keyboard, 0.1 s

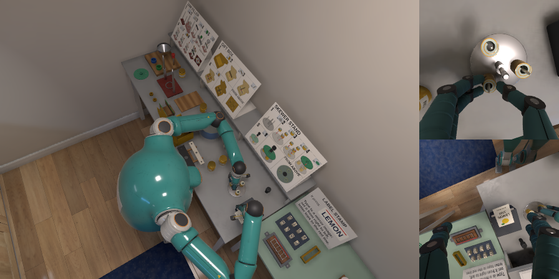R 257 1248 256, 1 100 0, -21 0 98, 126, tips 0 -75 146, 12 74 147, -12 74 147. L 247 1460 522, 0 100 -1, 2 -1 -100, 19, tips 0 20 146, 12 -16 146, -12 -16 146. Base. Camera 2280, 6 87 49, 100 -7 0

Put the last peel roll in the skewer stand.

L> r7 z7 thumb 0 2 0 index 0 -2 0 middle 0 -2 0
